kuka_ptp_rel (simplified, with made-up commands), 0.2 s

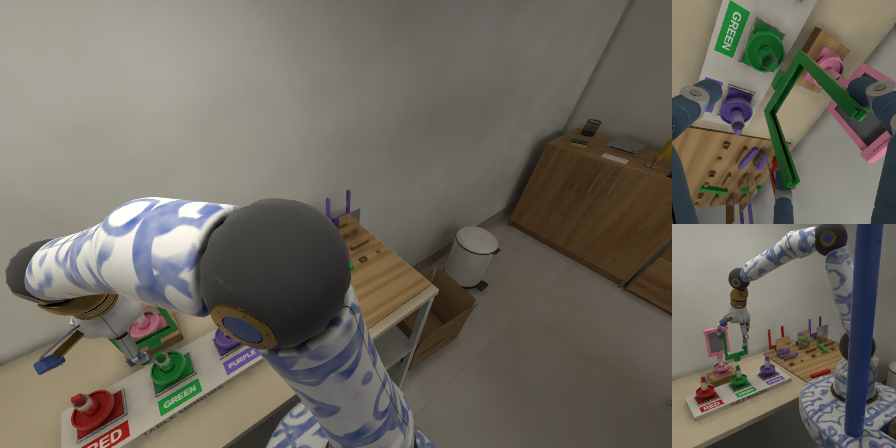R joints -38 10 -2 106 -14 49 45, 464 238 1122, 33 0 -95, 94 -1 33, 115, tips 0 -64 146, 57 32 146, -57 32 146. Torso joints 585. Base. Camera 9 101 1619, 62 -45 -65, -59 -81 0

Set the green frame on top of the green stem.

PTP_REL {A1 -0.37, A2 0.06, A3 0.10, A4 0.47, A5 -0.28, A6 -0.40, A7 0.73}
GRIP(99.8)
SET_index({index_x -1.4, index_y -0.1, index_z 0.7})
SET_middle({middle_x 1.3, middle_y 0.0, middle_z 0.0})
